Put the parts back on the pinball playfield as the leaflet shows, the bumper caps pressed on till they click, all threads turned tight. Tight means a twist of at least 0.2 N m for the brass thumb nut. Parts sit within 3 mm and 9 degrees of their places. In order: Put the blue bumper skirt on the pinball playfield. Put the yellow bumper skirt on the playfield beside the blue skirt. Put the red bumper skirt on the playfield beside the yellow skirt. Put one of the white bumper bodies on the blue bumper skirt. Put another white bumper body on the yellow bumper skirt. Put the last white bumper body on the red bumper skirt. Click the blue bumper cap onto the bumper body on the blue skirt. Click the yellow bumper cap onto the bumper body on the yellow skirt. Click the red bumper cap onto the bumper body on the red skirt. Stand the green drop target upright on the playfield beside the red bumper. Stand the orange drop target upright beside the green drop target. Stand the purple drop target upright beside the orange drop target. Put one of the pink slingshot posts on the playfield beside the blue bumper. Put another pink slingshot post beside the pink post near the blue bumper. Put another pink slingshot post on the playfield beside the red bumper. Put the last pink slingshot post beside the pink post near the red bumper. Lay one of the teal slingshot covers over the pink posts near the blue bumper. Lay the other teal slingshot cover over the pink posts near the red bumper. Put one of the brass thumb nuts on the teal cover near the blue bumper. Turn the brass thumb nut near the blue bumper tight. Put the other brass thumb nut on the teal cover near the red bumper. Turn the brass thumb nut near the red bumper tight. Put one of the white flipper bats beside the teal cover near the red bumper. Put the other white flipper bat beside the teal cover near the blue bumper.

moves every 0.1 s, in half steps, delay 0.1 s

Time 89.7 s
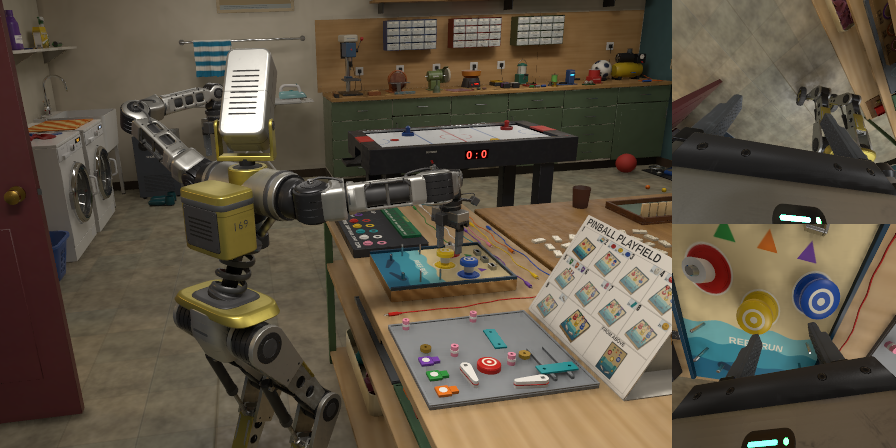C519 R581661655501600501557500418065e559593587 L397601738500600500576500435110e347558688

R502508392
R501510394500500497500e479504399
R502510395500500497503
R502510395503500497500
R504510394503500497500
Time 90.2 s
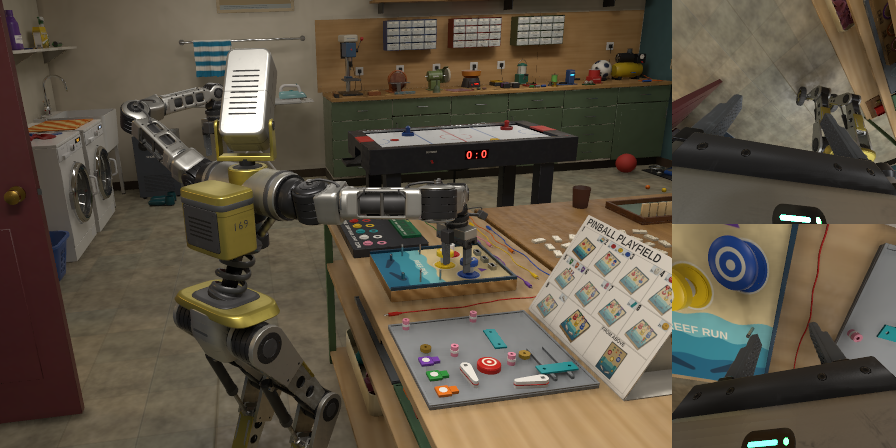C519 R582663626504600503557500418068e555595558 L396601738500600500576500435110e347558688

R502508395500500497500
R502508395500500497500
R501510394502500496500
R502510392
R504510394500500497500
